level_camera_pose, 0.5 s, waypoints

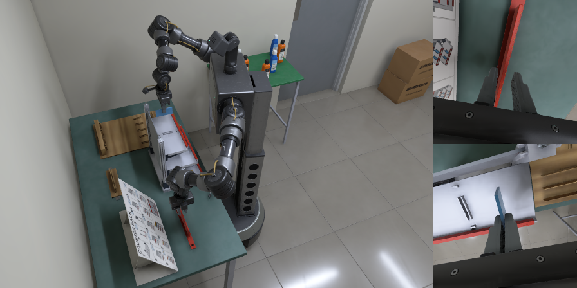R -246 1210 1425, -2 100 -1, -36 1 93, 3. L -127 1477 968, 0 100 0, 92 0 38, 22. Base. Camera 2428, 2 72 70, 100 -3 0
R439803606498600499464501593003 L468869492500600500592500538022 B500500500

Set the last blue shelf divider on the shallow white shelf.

R445808585497600498463501593000
